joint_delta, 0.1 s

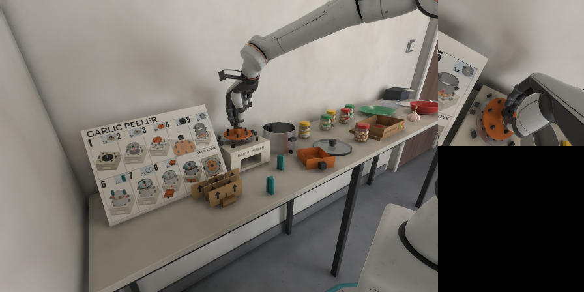R joints 2 13 95 -36 47 28, 708 -59 175, 0 1 -100, 88 -48 0, 20, tips 20 46 176, 33 88 178, 9 86 178, -14 60 80, -31 59 72. Torso joints 401. Base. Camera 172 574 463, 65 -63 -42, -72 -69 -8

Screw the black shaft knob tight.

R458532456354633700485t502513496i499493498m500492497r499502499l501500500 B500500500
